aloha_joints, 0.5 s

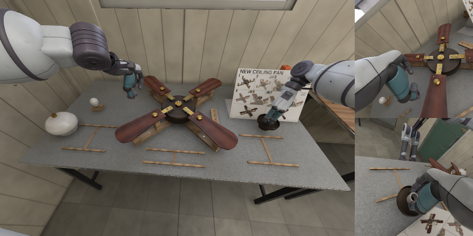R joints 115 47 -105 61 127 -96 -127, 748 -413 103, 1 1 -100, -74 67 0, 26, tips 22 36 152, 33 83 154, 8 83 154. L joints 144 68 -116 130 62 -65 67, 639 262 275, 0 0 -100, -100 3 0, 16, tips 24 -32 133, 26 -83 135, 9 -54 93. Torso joints 428. Base. Camera 217 12 619, 66 11 -75, 16 -99 0
[2.521, 1.190, -2.027, 2.265, 1.087, -1.139, 1.173, 0.13, 0.024, -0.032, 0.133, 0.026, -0.083, 0.135, 0.009, -0.054, 0.093, 2.014, 0.822, -1.840, 1.066, 2.217, -1.672, -2.223, 0.22, 0.022, 0.036, 0.152, 0.033, 0.083, 0.154, 0.008, 0.083, 0.154, 0.428, 0.000, 0.000, 0.000]

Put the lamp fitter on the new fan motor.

[2.519, 1.190, -2.028, 2.266, 1.084, -1.138, 1.174, 0.13, 0.024, -0.032, 0.133, 0.026, -0.083, 0.135, 0.009, -0.054, 0.093, 2.071, 0.654, -1.841, 1.162, 2.177, -1.756, -2.283, 0.10, 0.025, 0.064, 0.143, 0.031, 0.068, 0.150, 0.008, 0.069, 0.149, 0.429, 0.000, 0.000, 0.000]
